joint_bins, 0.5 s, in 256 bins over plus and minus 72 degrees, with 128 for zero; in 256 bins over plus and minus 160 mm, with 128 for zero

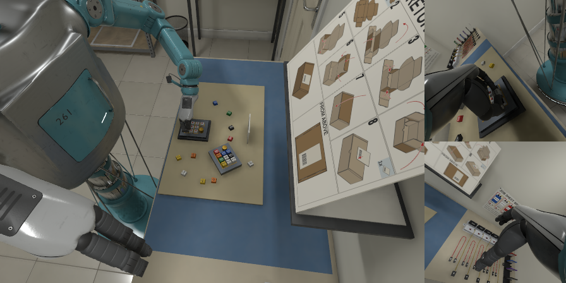R joints 126 54 -80 97 -92 97 -137, 472 -287 529, 0 0 -100, 100 0 0, 96, tips 15 -12 123, 21 106 124, 4 106 125. L joints 12 60 -39 114 78 -52 -47, 318 230 33, 0 0 -100, -24 97 0, 7, tips 18 -31 106, 18 -62 108, 7 -43 67. Torso joints 405. Base. Camera 628 -307 818, -20 52 -83, 95 32 -3

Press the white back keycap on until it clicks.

128 128 128 128 128 128 128 255 128 128 128 128 128 128 128 128 128 129 130 129 131 129 127 131 16 128 128 128 128 128 128 128 127 133 128 128 128 128
